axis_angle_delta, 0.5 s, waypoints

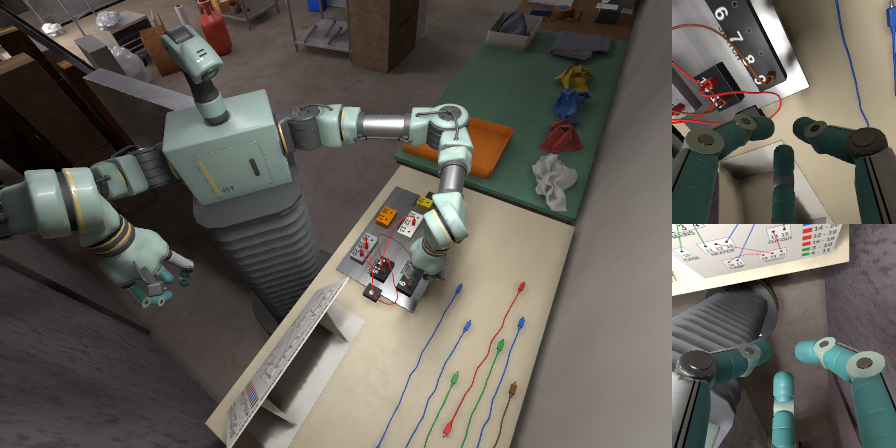R 436 -122 467, 0 0 -100, -1 -100 0, 23, tips 0 -20 147, 17 10 146, -17 9 146. L 445 399 200, -8 -7 -99, 73 68 -10, 18, tips 0 17 147, 15 -9 146, -14 -8 147. Base. Camera 762 154 947, -59 8 -80, 27 96 -10

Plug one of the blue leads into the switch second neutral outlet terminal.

right position: 0.0 0.0 0.0; gripper: 2.3; thumb: 0.0 0.0 0.0; index: 0.0 0.0 0.0; middle: 0.0 0.0 0.0
left position: 1.1 6.4 -3.3; rotation: 0.51 -0.32 0.80 36.4; gripper: 1.8; thumb: 0.0 0.1 0.1; index: 0.0 0.0 0.1; middle: 0.0 0.0 0.0
base: 0.0 0.0 0.0
